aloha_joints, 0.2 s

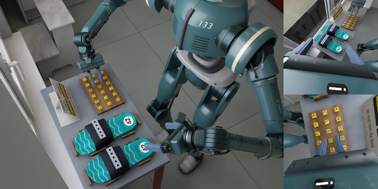R joints 5 56 -20 106 -100 71 -60, 385 -269 59, 10 50 -86, 98 -19 0, 27. L joints 23 52 -8 119 93 -77 131, 438 200 294, 31 -72 -62, -95 -19 -26, 110. Torso joints 465. Base. Camera 772 495 1179, -37 -43 -83, -77 64 1
[0.407, 0.912, -0.139, 2.069, 1.618, -1.342, 2.287, 1.00, 0.092, 0.973, -0.356, 1.842, -1.749, 1.234, -1.045, 0.25, 0.465, 0.000, 0.000, 0.000]

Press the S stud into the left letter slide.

[0.407, 0.912, -0.139, 2.069, 1.618, -1.342, 2.287, 1.00, 0.119, 0.925, -0.404, 1.853, -1.810, 1.228, -0.997, 0.25, 0.465, 0.000, 0.000, 0.000]
